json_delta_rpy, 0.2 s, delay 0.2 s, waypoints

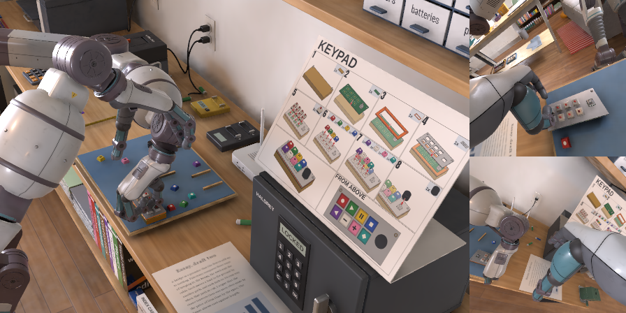R 497 -545 341, 0 0 -100, 100 0 0, 119, tips 21 -14 152, 30 130 154, 6 130 155. L 497 -415 51, 11 3 -99, 95 28 12, 9, tips 24 -37 132, 26 -79 136, 8 -54 93. Camera 243 -1536 1018, 34 75 -57, 92 -40 1

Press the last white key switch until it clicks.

{"right": {"position": {"x": 0.6, "y": -0.8, "z": -0.8}}, "left": {"position": {"x": -0.2, "y": 0.0, "z": -13.7}, "rotation": {"roll": -0.1, "pitch": 0.7, "yaw": -0.1}, "thumb": {"thumb_x": -0.1, "thumb_y": 0.0, "thumb_z": 2.5}, "index": {"index_x": 0.1, "index_y": 0.7, "index_z": -0.1}, "middle": {"middle_x": 0.0, "middle_y": -0.1, "middle_z": 0.2}}}
